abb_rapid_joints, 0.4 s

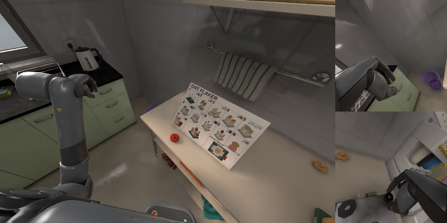R joints -39 23 51 124 21 -82 45, 159 -679 158, 0 -1 -100, 18 -98 1, 10, tips 8 26 123, 25 61 124, 6 45 64, -14 42 57. L joints 10 20 22 136 14 -93 9, 500 421 317, 32 10 -94, -91 -24 -34, 14, tips 16 -31 123, 25 -62 124, 6 -62 124, -13 -40 66. Torso joints 694. Base. Camera 130 13 648, 68 11 -73, 16 -99 0
T_ROB_R: MoveAbsJ [-38.9,23.1,50.6,124.3,20.6,-82.0,44.8], vmax, fine, tool0;
T_ROB_R: g_MoveTo 10.2;
T_ROB_R: Set_thumb [7.8,26.3,122.5];
T_ROB_R: Set_index [24.8,61.0,124.5];
T_ROB_R: Set_middle [5.6,45.0,63.8];
T_ROB_R: Set_ring [-13.5,42.5,56.8];
T_ROB_L: MoveAbsJ [9.6,20.2,21.7,135.7,14.2,-93.3,8.9], vmax, fine, tool0;
T_ROB_L: g_MoveTo 14.1;
T_ROB_L: Set_thumb [16.2,-31.4,123.4];
T_ROB_L: Set_index [24.9,-62.1,124.3];
T_ROB_L: Set_middle [5.6,-62.0,123.9];
T_ROB_L: Set_ring [-13.1,-40.0,66.2];
Set_torso [693.7];
Set_base [0.0,0.0,0.0];

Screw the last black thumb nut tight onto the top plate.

T_ROB_R: MoveAbsJ [-38.8,23.1,50.5,124.3,20.2,-82.4,45.3], vmax, fine, tool0;
T_ROB_R: g_MoveTo 19.9;
T_ROB_R: Set_thumb [12.6,18.1,123.0];
T_ROB_R: Set_index [25.9,70.2,124.7];
T_ROB_R: Set_middle [5.6,44.5,66.8];
T_ROB_R: Set_ring [-13.5,42.0,59.8];
T_ROB_L: g_MoveTo 14.3;
T_ROB_L: Set_thumb [16.3,-30.6,123.5];
T_ROB_L: Set_index [25.2,-62.1,124.3];
T_ROB_L: Set_middle [5.6,-61.5,123.9];
T_ROB_L: Set_ring [-13.2,-39.9,66.0];
